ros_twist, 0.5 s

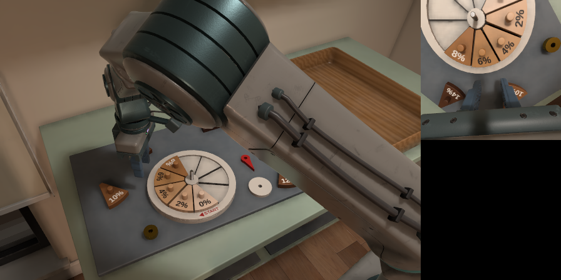R 602 149 81, 0 0 -100, -70 71 0, 34. Base. Camera 110 333 639, 58 -44 -69, -59 -81 3

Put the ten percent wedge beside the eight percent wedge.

twist: {linear: {x: 0.024, y: 0.142, z: -0.028}, angular: {x: 0.00, y: 0.00, z: 0.00}}
gripper: {position: 0.034}
cmd_vel: {linear: {x: 0.000, y: 0.000}, angular: {z: 0.000}}
